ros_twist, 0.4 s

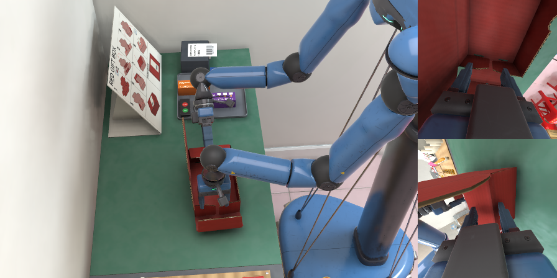R 525 -81 98, -5 78 -62, 4 -62 -78, 48. L 520 133 80, 1 1 -100, -100 -7 -1, 66. Base. Camera 549 1071 1529, -1 -64 -77, -100 5 -3

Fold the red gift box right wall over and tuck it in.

right_twist: {linear: {x: 0.000, y: 0.001, z: -0.001}, angular: {x: -0.01, y: 0.01, z: 0.00}}
right_gripper: {position: 0.048}
left_twist: {linear: {x: 0.000, y: 0.000, z: 0.000}, angular: {x: 0.00, y: 0.00, z: 0.00}}
left_gripper: {position: 0.066}
cmd_vel: {linear: {x: 0.000, y: 0.000}, angular: {z: 0.000}}
